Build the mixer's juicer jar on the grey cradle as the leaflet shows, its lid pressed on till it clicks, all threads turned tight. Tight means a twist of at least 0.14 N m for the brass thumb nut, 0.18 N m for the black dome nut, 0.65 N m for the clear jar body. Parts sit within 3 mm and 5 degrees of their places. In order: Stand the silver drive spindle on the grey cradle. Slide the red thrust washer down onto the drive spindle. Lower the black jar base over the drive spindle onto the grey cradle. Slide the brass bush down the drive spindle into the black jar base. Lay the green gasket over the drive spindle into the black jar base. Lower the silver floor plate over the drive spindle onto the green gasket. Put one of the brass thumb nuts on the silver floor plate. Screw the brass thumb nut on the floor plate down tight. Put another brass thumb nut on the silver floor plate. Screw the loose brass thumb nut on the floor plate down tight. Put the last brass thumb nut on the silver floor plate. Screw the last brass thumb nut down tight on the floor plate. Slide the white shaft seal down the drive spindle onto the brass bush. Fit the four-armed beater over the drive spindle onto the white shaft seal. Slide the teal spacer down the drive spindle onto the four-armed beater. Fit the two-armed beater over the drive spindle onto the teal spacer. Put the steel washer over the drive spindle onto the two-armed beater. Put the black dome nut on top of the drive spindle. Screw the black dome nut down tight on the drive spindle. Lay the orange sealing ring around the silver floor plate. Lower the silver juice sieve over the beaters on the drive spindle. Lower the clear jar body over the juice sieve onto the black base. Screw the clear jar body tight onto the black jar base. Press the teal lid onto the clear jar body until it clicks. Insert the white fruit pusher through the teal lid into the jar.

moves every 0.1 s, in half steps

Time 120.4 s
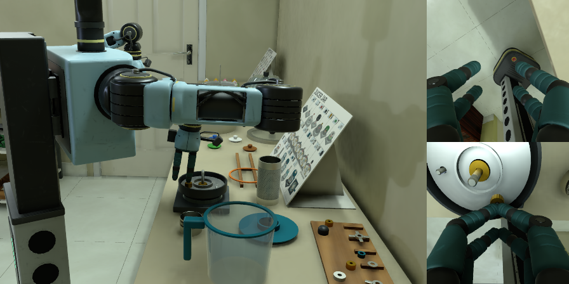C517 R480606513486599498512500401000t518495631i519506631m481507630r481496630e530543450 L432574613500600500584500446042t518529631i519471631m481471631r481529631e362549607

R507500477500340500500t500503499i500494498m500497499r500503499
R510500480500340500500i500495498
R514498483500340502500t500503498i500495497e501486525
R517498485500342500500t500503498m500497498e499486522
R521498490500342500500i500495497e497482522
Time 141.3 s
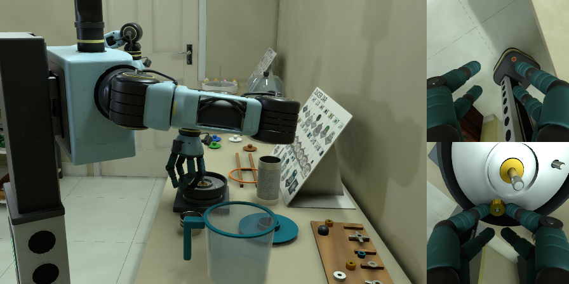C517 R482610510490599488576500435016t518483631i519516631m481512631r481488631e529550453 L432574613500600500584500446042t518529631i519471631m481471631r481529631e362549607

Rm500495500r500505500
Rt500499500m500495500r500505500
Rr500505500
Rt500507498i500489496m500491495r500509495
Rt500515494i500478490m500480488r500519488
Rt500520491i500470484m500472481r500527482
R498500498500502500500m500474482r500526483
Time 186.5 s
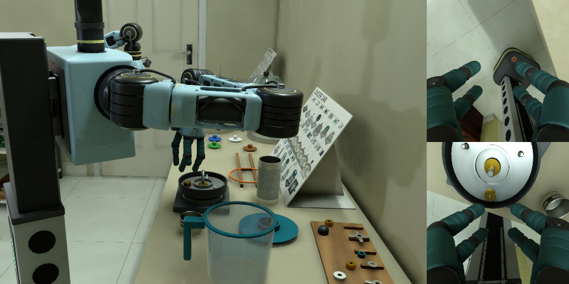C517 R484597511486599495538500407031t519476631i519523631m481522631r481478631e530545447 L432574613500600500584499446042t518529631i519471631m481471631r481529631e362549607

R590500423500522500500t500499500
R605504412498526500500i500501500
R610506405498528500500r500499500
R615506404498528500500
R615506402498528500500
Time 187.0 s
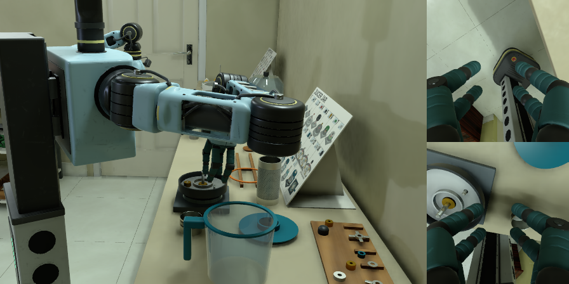C517 R502597496485599497523501403033t519475631i519525631m481525631r481476631e523545420 L432574613500600500584499446042t518529631i519471631m481471631r481529631e362549607

R615506402498528500500
R615508402498530498500
R613508401498530498500
R614508400498530498500
R614506400498530498500
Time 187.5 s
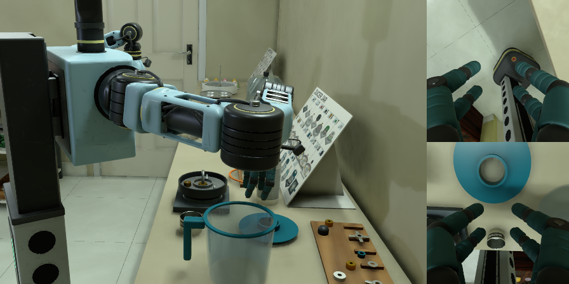C517 R527599475485599501500501400033t519475631i519525631m481525631r481475631e511543402 L432574613500600500584499446042t518529631i519471631m481471631r481529631e362549607

R614506400498530498500
R614506400498530498500
R614508400498530500500
R614508400498528500500
R609510403498528498500
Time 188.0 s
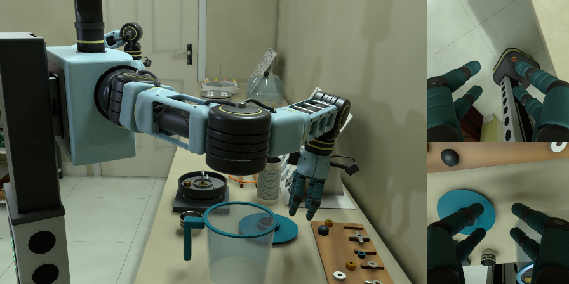C517 R551600455484599504480500402033t519475631i519525631m481525631r481475631e507543398 L432574613500600500584500446042t518529631i519471631m481471631r481529631e362549607

R603516410498526498500
R584534424498522498500e516502512
R565552442498518498500e517504516
R540558464
R523556480
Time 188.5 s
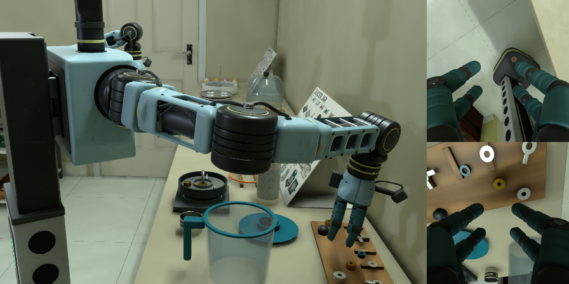C517 R567607441485599506465500406033t519475631i519525631m481525631r481475631e509544400 L433574613500600500584500446042t518529631i519471631m481471631r481529631e362549607

R508546491
R503532497
hold
R498508500
hold
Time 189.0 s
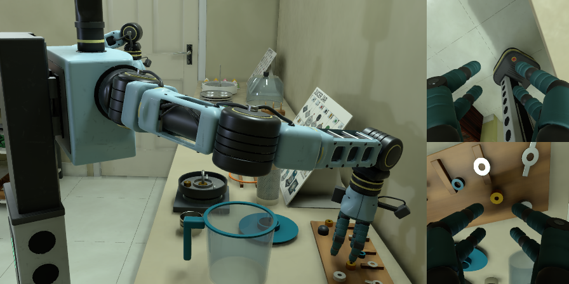C517 R568614440486599505465500406033t519475631i519525631m481525631r481475631e510545401 L433574613500600500584500446042t518529631i519471631m481471631r481529631e362549606

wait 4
R498498502
hold
hold
hold
R498512500
R498526500
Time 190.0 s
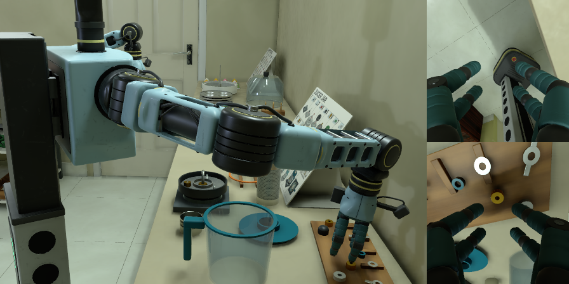C517 R568614440486599505465500406033t519475631i519525631m481525631r481475631e510545401 L433574613500600500584500446042t518529631i519471631m481471631r481529631e362549607

R498534500
R500534500
R500528500
R498520500
R498512500
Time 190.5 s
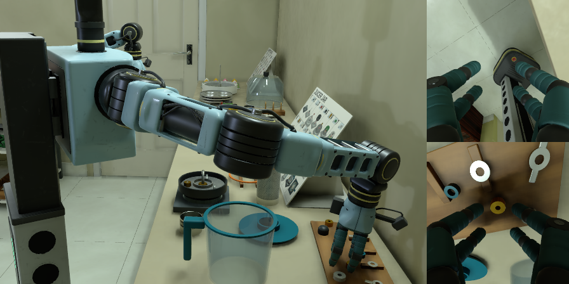C517 R568620440486599505465500406033t519475631i519525631m481525631r481475631e511547402 L433574613500600500584500446042t518529631i519471631m481471631r481529631e362549607

hold
hold
Rt500504500i500495500m500495500r500505500
hold
Rt500504500i500495500m500495500r500505500
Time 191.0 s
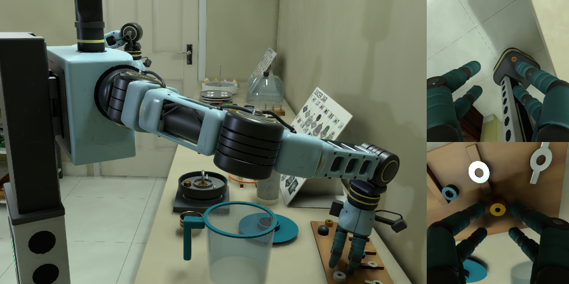C517 R568621440486599505465500406028t519478631i519522631m481522631r481478631e511547402 L433574613500600500584500446042t518529631i519471631m481471631r481529631e362549607

Rt500504500i500495500m500495500r500505500
Rt500504500i500495500m500495500r500505500
Rt500504500i500495500m500495500r500505500
Rt500504500i500495500m500495500r500505500
Rt500504500i500495500m500495500r500505500
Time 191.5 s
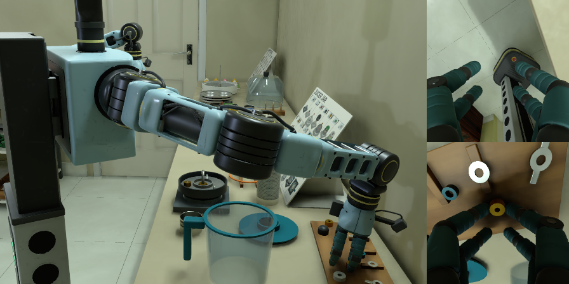C517 R568621440486599505465500406017t519483631i519516631m481515631r481485631e511547402 L433574613500600500584500446042t518529631i519471631m481471631r481529631e362549607

Rt500499500i500500499m500495500r500505500
Ri500500499m500495500r500505500
Rm500495500r500505500
Rm500495500r500505500
Rm500495500r500505500
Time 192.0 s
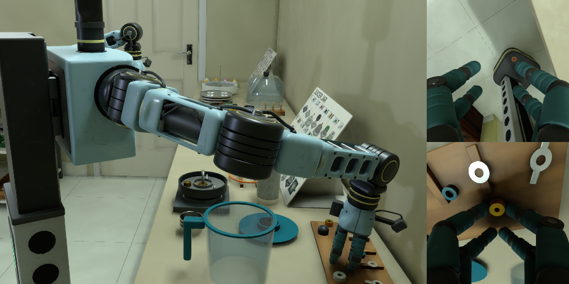C517 R568621440486599505465500406018t519482631i519516631m481508631r481492631e511547402 L433574613500600500584500446042t518529631i519471631m481471631r481529631e362549607

Rt500502500i500497500m500497499r500502499
Rt500507498i500491497m500491496r500508496
Rt500511496i500485494m500486492r500514492
R498498500t500511496i500484493m500485492r500515492
R498492500i500484493m500485492
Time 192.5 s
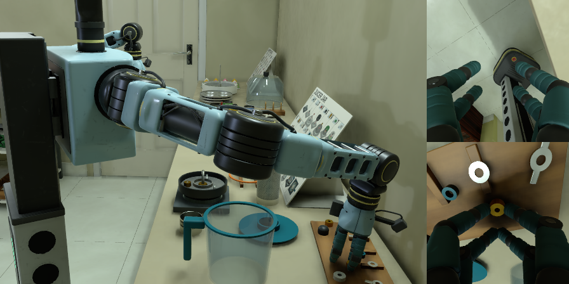C517 R568621440486599505465500406014t519484630i519514631m481505630r481494630e511547402 L433574613500600500584500446042t518529631i519471631m481471631r481529631e362549607

R498484500
R498474500
R496468499
R498470500
R498474500
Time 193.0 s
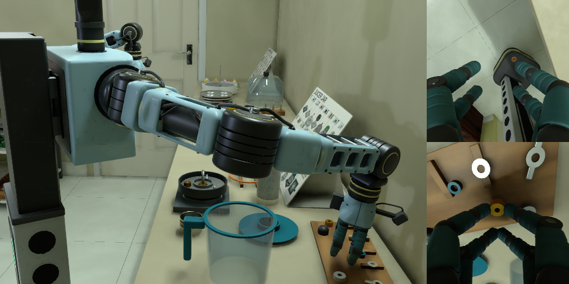C517 R568617440486599505465500406013t519485630i519514630m481505630r481494630e510546401 L433574613500600500584500446042t518529631i519471631m481471631r481529631e362549607

R498482500
hold
hold
hold
hold
R498480500
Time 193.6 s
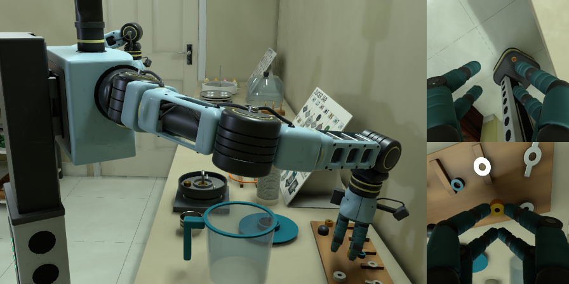C517 R568615440486599505465500406013t519485630i519514630m481505630r481494630e510545401 L433574613500600500584500446042t518529631i519471631m481471631r481529631e362549607

R495460503500502500500
R489436512500504500500
R478424526500508500500
R459430548500516500500
R442446571500524500500
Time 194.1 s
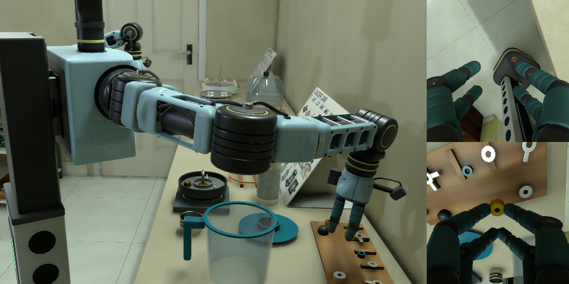C517 R566604444487599506461500408013t519485630i519514630m481505630r481494630e508543399 L433574613500600500584500446042t518529631i519471631m481471631r481529631e362549607

R425468592500530502500
R416484607500532502500
R408494613502534502500
R406498615502536502500
R406498615502536502500e524500522
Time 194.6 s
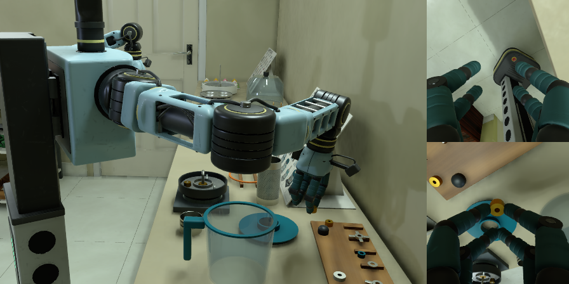C517 R551600462488599508444500417013t519485630i519514630m481505630r481494630e509543400 L433574613500600500584500446042t518529631i519471631m481471631r481529631e362549607

R405500617502536502500e532498531
R405500617502536502500
R405500617502536502500
R405500617502536500500
R405500617502536500500
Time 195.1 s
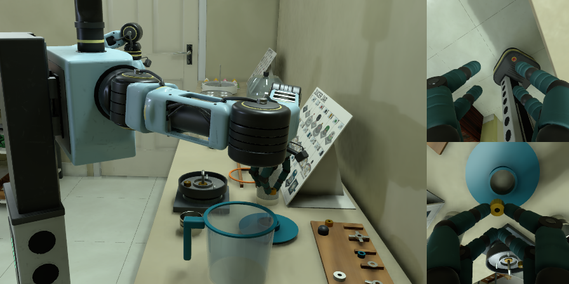C517 R531600488491599511423500436013t519485630i519514630m481505630r481494630e516544408 L432574613500600500584500446042t518529631i519471631m481471631r481529631e362549607

R405500617504536501500
R405500617503538503500e551506597
R405500617503538503500e548502609
R406498615502536502500
R406498615502536500500
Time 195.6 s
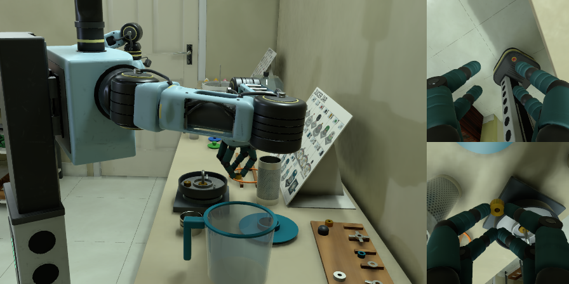C517 R513600512493599513409500458013t519485630i519514630m481505630r481494630e527545429 L432574613500600500584500446042t518529631i519471631m481471631r481529631e362549607

R409500611502534500500
R418502599504530501500
R429506583504526501500
R449516559504520501500
R468526536
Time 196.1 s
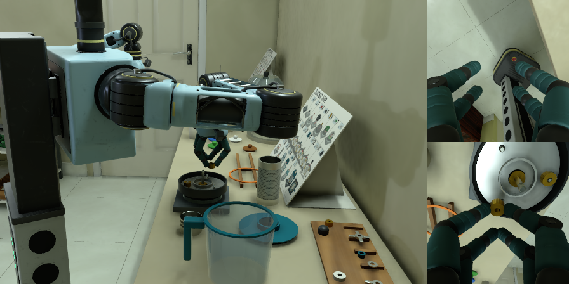C517 R499600530496599515403500476013t519485630i519514630m481505630r481494630e530546452 L432574613500600500584500446042t518529631i519471631m481471631r481529631e362549607

R484528517502506500500
R492524507
hold
hold
R498502498
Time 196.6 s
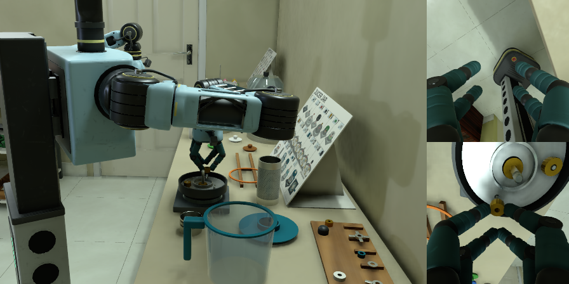C517 R496605534497599516402500479013t519485630i519514630m481505630r481494630e529548455 L432574613500600500584500446042t518529631i519471631m481471631r481529631e362549607

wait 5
R501500496
hold
hold
hold
R498504498
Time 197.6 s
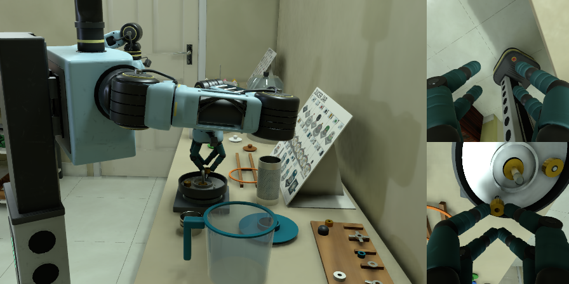C517 R496605534497599516402500479013t519485630i519514630m481505630r481494630e529549455 L432574613500600500584500446042t518529631i519471631m481471631r481529631e362549607

R497510497500500498500
R497514497
R498516498
R498518498
R501516496
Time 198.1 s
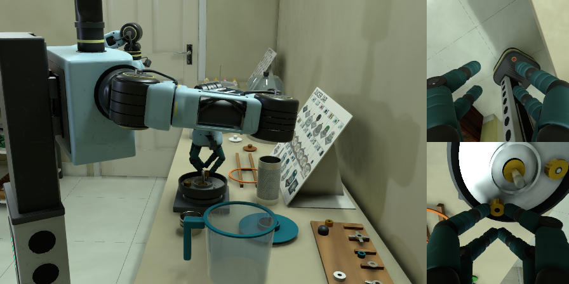C517 R496608534497599516402501479013t519485630i519514630m481505630r481494630e529550455 L432574613500600500584500446042t518529631i519471631m481471631r481529631e362549607

R499512496
hold
hold
hold
R507500497502544500500
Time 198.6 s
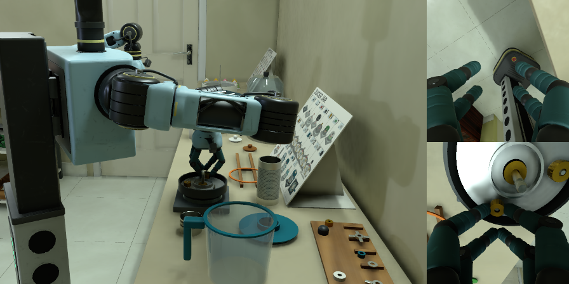C517 R496609534498599516402501479013t519485630i519514630m481505630r481494630e529550455 L432574613500600500584500446042t518529631i519471631m481471631r481529631e362549607

R513500499502588500500e498502508
R517500496500624500500e499500512
R515500495500628500500t500507498i500488496m500489495r500511495e498504518
R511500494500596498500t500502499i500496498m500496498r500504498
R505500495500556498500t500499500i500501500m500501500r500499500
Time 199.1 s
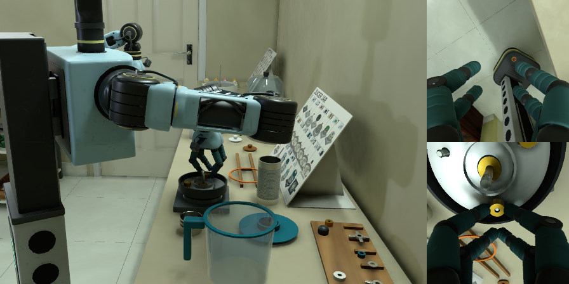C517 R499609533508599514412501547014t519484631i519514630m481505631r481494630e529551457 L432574613500600500584500446042t518529631i519471631m481471631r481529631e362549607

Rt500497500i500503500m500503500r500497500
Rt500495500i500505500m500505500r500495500
Rt500496500
Rt500499500i500502500m500509500r500491500
Rt500502500m500509500r500492500
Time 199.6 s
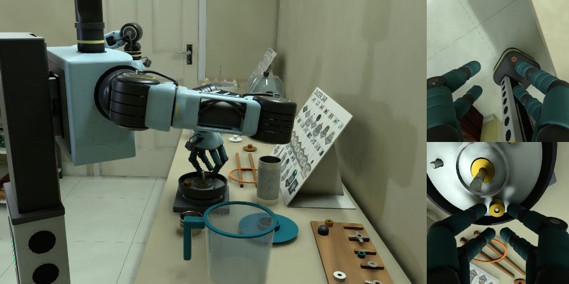C517 R499610533510599513417501556024t519479631i519519630m481512631r481488631e529551458 L432574613500600500584500446042t518529631i519471631m481471631r481529631e362549607

R500496498t500502500m500508500r500493500
R500484498500498502500
R500472498499492504500t500504501i500497501m500496501r500504501
R494474501499452504500m500496500r500504500
R487482501500406502500t500504500i500496500m500495500r500504500
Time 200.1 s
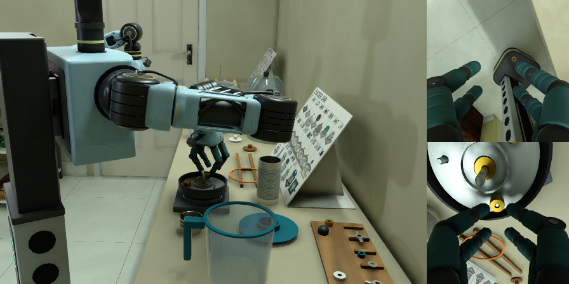C517 R499607533508599513413500550018t519484631i519517631m481516631r481484631e529550457 L432574613500600500584500446042t518529631i519471631m481471631r481529631e362549607

R481492502500370500500t500506500i500495500m500494500r500505500
R480496500500354500500t500506500i500495500
R478498495500348500500t500505500i500495500m500495500r500504500
R480500490500348500500t500506500i500495500m500494500r500505500
R483500486500348500500t500506500i500495500m500494500r500505500
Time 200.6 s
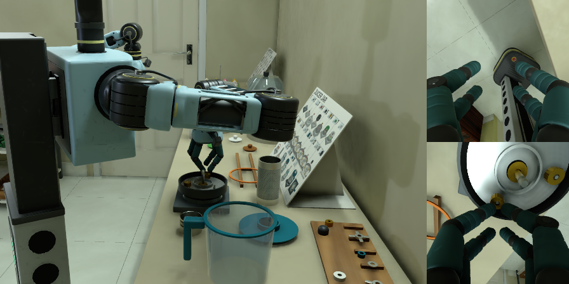C517 R495606533494599513410500457003t519491631i519511631m481509631r481490631e529549456 L432574613500600500584500446042t518529631i519471631m481471631r481529631e362549607

R485500483500346500500i500495500r500505500
R488498481500346500500i500495500r500505500e499492512
R492500480502354500500t500503498i500496498m500495498r500504498e499488514
R495506485502394500500t500505498i500494498m500493497r500505498e500496510
R498512491500448500500t500504498
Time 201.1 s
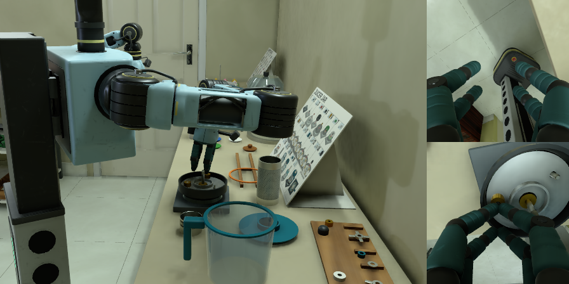C517 R492606530486599502489500401000t519495631i519508631m481506632r481493631e529548458 L432574613500600500584500446042t518529631i519471631m481471631r481529631e362549607

R500512500500526500500t500504498m500493497r500506497
R502508509500590500500i500494497
R507508514500634500500t500508497i500489495m500488495r500511495
R511508517502652502500t500511495i500484492m500482491r500517492
R514506513502660502500
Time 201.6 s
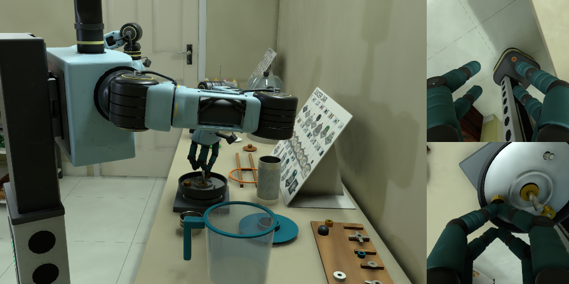C517 R493607532489599508441500419000t518496631i519507631m481505631r481493631e529549457 L432574613500600500584500446042t518529631i519471631m481471631r481529631e362549607

R516506510502662502500t500511495
R520506504502662502500i500484492
R518506500502662500500
R519506496502662500500
R518506492502654500500e498506510
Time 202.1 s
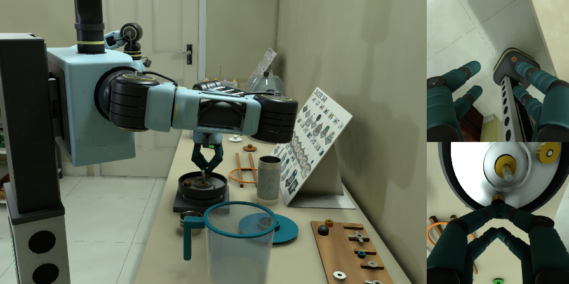C517 R498607534503599514401501517000t518496631i519507631m481504631r481494631e529551457 L432574613500600500584500446042t518529631i519471631m481471631r481529631e362549607

R512500492502612500500e498502510
R505494495502558500500
R494492499502478500500
R487492503502414500500
R481494502502368500500m500483491
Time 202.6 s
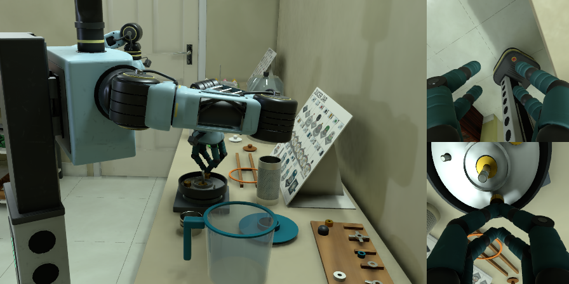C517 R499606533506599513410500543000t518496631i519507631m481504631r481494631e529550457 L432574613500600500584500446042t518529631i519471631m481471631r481529631e362549607

R480498500502350500500
R478498495500344500500
R479500491500342500500
R480500488502340500500
R483500484502340500500t500508496i500488494m500487493r500513494
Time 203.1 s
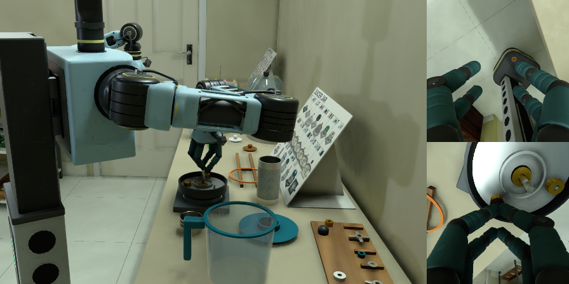C517 R495606533493599512413500451000t518496631i519507631m481504631r481494631e529550456 L432574613500600500584500446042t518529631i519471631m481471631r481529631e362549607

R486498481502340500500t500502499i500496499m500495498r500504498
R490500479500348500500m500496498
R494506482500390500500i500496498m500496497e499494514
R498512491500446500500t500502498r500504497
R502512500500524500500i500496498
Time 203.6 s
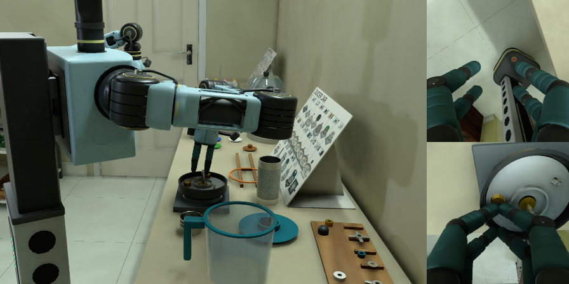C517 R492607530485599500495500400000t518495631i519508631m481506631r481493631e529549458 L432574613500600500584500446042t518529631i519471631m481471631r481529631e362549607

R504508509500590500500t500502499i500496498r500504498
R507506514502632500500t500506498i500491496m500490496r500510496
R511506517502652500500t501510496i500485493m500484492r500516493
R514506513502660500500t501510495r500516492
R516506510502662502500t501510495
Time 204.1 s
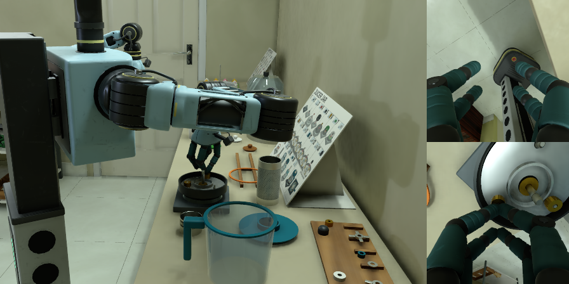C517 R494607533491599511425500434000t518496630i519507630m481505631r481494630e529550456 L432574613500600500584500446042t518529631i519471631m481471631r481529631e362549607

R520506504502662502500i500485493m500484492
R520506500502662500500i500485493e499506504
R519506496502662500500t500511496i500484493m500483492r500516493
R518504492502654500500
R512498492502614500500r500516492
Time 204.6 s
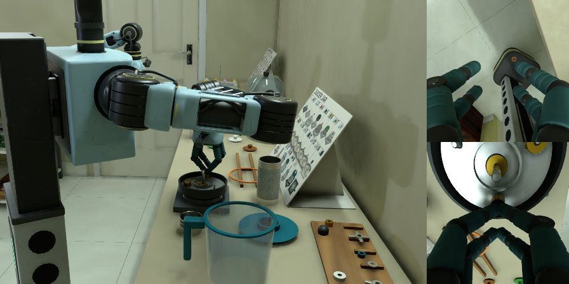C517 R499607533506599513407500538000t518496631i519507630m481504631r481494631e529551457 L432574613500600500584500446042t518529631i519471631m481471631r481529631e362549607

R505492495502558500500
R496492499502478500500
R487492503502412500500i500484492m500484491r500516492
R481496502502368500500t500509495i500485493m500485492r500515493
R480498500502350500500
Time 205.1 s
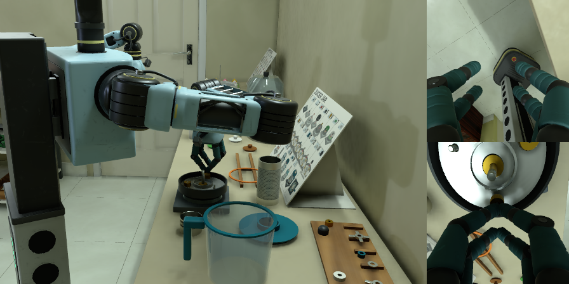C517 R498606533503599514403500525000t518497631i519507631m481504631r481494631e529551457 L432574613500600500584500446042t518529631i519471631m481471631r481529631e362549607

R478500495502344500500m500484492r500515492e501488494
R479500493500342500500t500510495i500483492m500483491r500517492
R480498488500340498500
R483498484502340500500t500507496i500488494m500487493r500512494
R486498479502340500500t500502499i500496498m500495498r500504498
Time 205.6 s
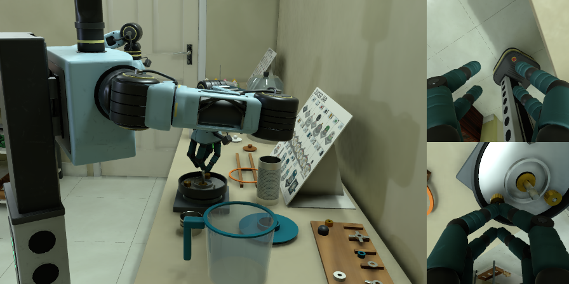C517 R494606532489599509434500425000t518496631i519507631m481504631r481494631e529549456 L432574613500600500584500446042t518529631i519471631m481471631r481529631e362549607

R492500480502348500500m500496498
R496506483500390500500t500502499i500496498r500504498
R498512491500446500500i500496498
R500512500500524500500
R502508509500590500500m500496497
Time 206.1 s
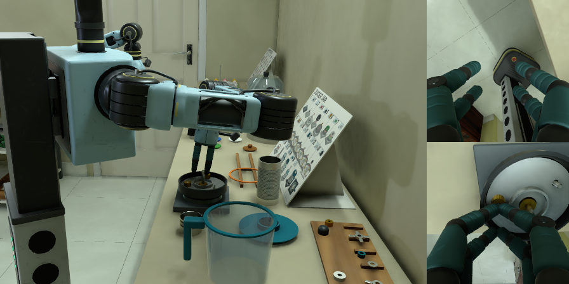C517 R493607530485599501492500400000t518495631i519508631m481505631r481493631e529549458 L432574613500600500584500446042t518529631i519471631m481471631r481529631e362549607

R505506513500634500500t501506497i500490496m500490495r500510495
R509506514502654500500t501510495i500485492m500484491r500516491
R514506513502660500500i500484492
R516506510502662502500t500510495m500484491e499506496
R519506506502662502500e500502498
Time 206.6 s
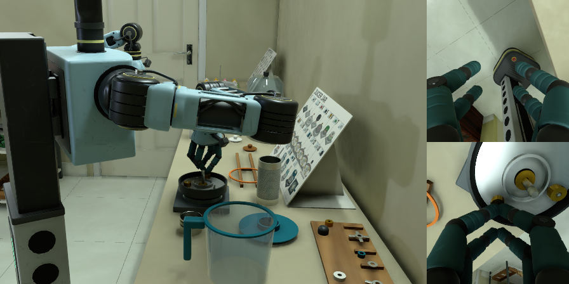C517 R495607533494599513412501453000t518496630i519507630m481505631r481494630e529551456 L432574613500600500584500446042t518529631i519471631m481471631r481529631e362549607

R520506500502662502500
R519506496502662500500t501511496i500484493m500483492r500516493
R518506492502654500500
R512506492502612500500
R505506495502564500500r500516492
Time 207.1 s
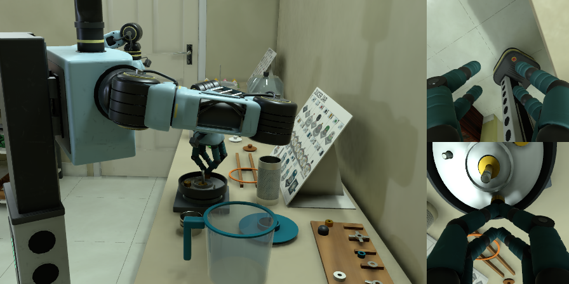C517 R499607533508599512415500552000t518496631i519507630m481504631r481493631e529552458 L432574613500600500584500446042t518529631i519471631m481471631r481529631e362549607

hold
R500506498
hold
hold
R498500498
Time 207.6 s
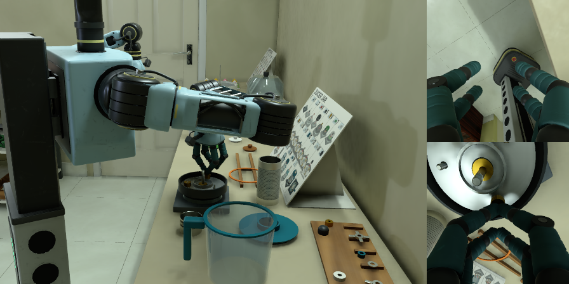C517 R500607533509599511421500561000t518496631i519507631m481504631r481493631e529552458 L432574613500600500584500446042t518529631i519471631m481471631r481529631e362549607

R498494498502494498500
R494492501502454498500
R487492503502406498500
R481494502500368500500t500510495i500484492m500484492
R478498499500352500500r500515492
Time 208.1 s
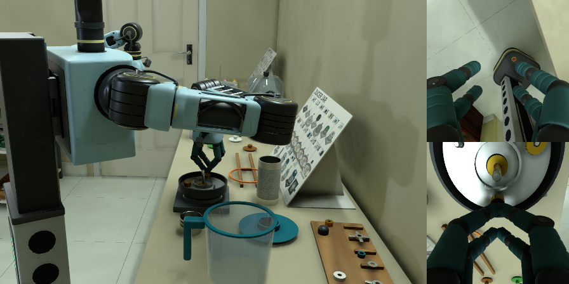C517 R498606533503599514401500515000t519496631i519507631m481504631r481493631e529551457 L432574613500600500584500446042t518529631i519471631m481471631r481529631e362549607

R478500495500346500500
R479500491502344500500
R482498488502342500500e502488498
R485498485502342500500t500507497i500488495m500488494r500512495
R488498481500342500500t500502499i500496498m500496498r500504498
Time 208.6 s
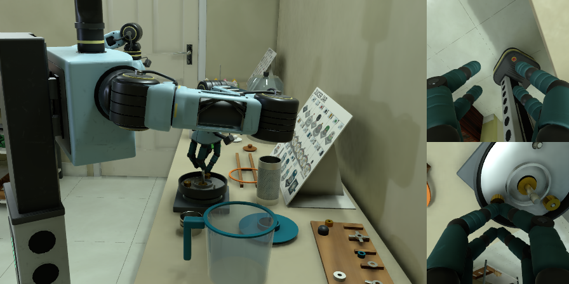C517 R494606532489599510433500426000t519496631i519507631m481504631r481493631e529550456 L432574613500600500584500446042t518529631i519471631m481471631r481529631e362549607

R490500479500350500500t500501499
R493506484500392500500i500497498m500496498r500503498
R496512491500446500500i500496497m500496497r500504497
R500512500500524500500i500496498
R504508509500590500500
